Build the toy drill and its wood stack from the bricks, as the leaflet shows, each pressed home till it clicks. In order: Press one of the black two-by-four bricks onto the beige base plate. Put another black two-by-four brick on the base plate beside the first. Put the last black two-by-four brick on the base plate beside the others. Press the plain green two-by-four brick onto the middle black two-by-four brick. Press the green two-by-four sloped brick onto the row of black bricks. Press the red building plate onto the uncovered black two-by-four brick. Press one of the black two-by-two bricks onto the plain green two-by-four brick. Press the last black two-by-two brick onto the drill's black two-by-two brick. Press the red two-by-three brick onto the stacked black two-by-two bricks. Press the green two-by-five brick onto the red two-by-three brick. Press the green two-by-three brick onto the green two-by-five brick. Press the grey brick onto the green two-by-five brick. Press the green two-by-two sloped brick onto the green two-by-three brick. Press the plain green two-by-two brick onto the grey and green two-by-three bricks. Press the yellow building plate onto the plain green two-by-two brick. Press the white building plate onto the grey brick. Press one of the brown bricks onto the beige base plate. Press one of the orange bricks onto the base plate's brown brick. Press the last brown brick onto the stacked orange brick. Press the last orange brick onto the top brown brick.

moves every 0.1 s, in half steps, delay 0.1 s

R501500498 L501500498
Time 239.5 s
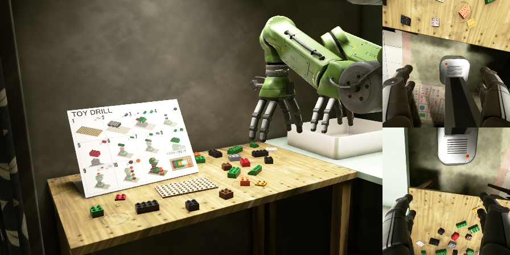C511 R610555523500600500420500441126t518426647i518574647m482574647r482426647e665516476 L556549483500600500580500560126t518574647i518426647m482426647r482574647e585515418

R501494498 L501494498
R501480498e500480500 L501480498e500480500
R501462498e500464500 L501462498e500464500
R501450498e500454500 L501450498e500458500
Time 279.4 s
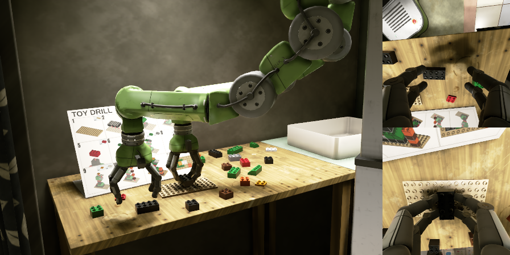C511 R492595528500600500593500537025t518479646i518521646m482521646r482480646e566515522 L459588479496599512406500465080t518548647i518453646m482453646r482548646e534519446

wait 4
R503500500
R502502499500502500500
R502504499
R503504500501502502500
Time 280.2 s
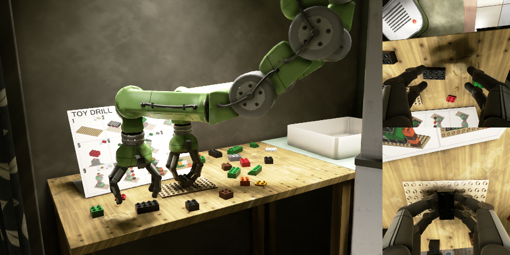C511 R492595528500600500593500537025t518479646i518521646m482521646r482480646e566515522 L459588479496599512406500465080t518548647i518453646m482453646r482548646e534519446

R503502500
R503502500
R503502500
R503502500
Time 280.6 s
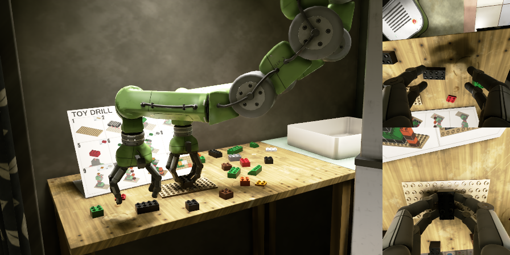C511 R492596528500600501593500536025t518479646i518521646m482521646r482480646e566515522 L459588479496599512406500465080t518548647i518453646m482453646r482548646e534519446

R502502499
R502504499
R503504500
R503506500
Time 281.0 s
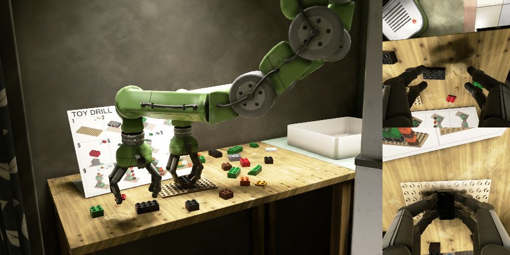C511 R491597528500600501593500536025t518480646i518521646m482521646r482480646e566515522 L459588479496599512406500465080t518548647i518453646m482453646r482548646e534519446

R504512499
R506518501
R506524501
R507528499
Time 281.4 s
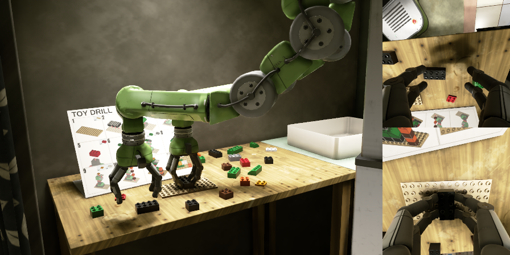C511 R491598528499600501593500536025t518480646i518521646m482521645r482480646e566515522 L459587478496599512406500465080t518548647i518453646m482453646r482548646e534519446

R508530501
R508530501
R508526501
R508524501
